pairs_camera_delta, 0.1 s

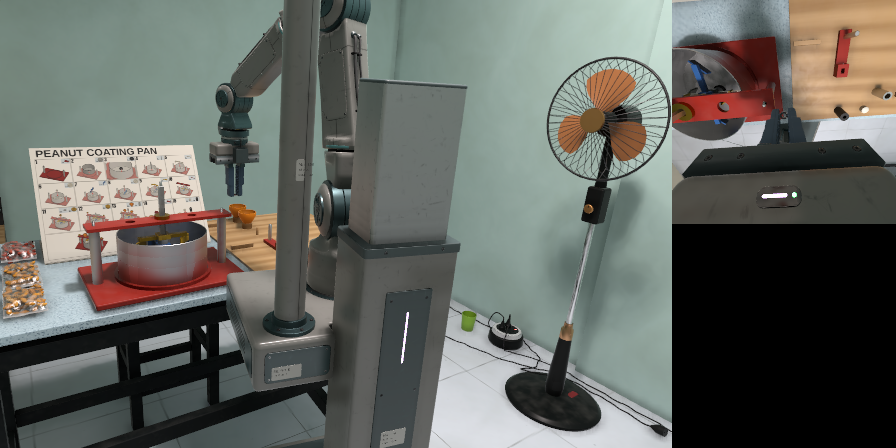R -252 -82 1199, -6 95 30, 82 -13 57, 11. Base. Camera 489, 7 -95 -29

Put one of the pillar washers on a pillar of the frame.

position x=-28 y=+4 z=-13 rotation rx=-0.2 ry=-0.1 rz=+0.3 grip=-11 | base forward=+0 left=+0 turn_left=+0.0
